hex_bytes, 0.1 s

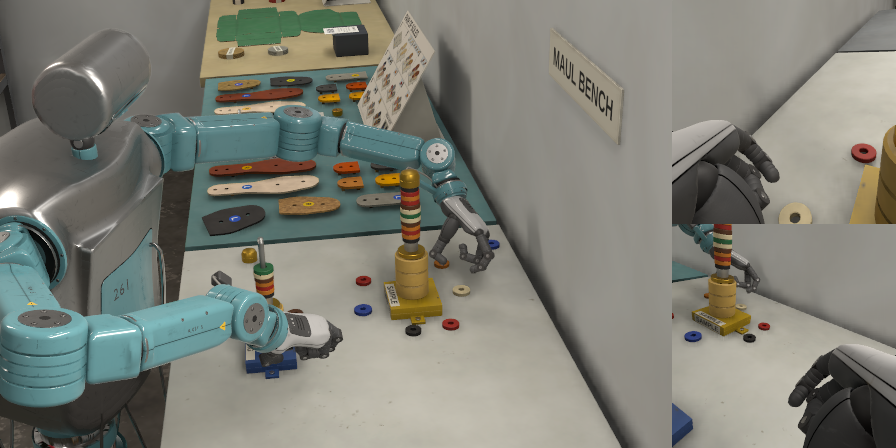R -99 810 1239, -14 87 48, 96 1 28, 31, tips 16 15 108, 16 79 108, 6 43 74. L 176 862 1582, -29 86 -42, -81 1 59, 32, tips 16 -15 108, 16 -79 108, 7 -44 74. Base. Camera 902, -2 43 90, 100 5 0

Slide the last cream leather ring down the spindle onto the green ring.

800800800800800800ACE8008008008008008008008008007D07D584E800800800AA6800800800800800800800800800800800800
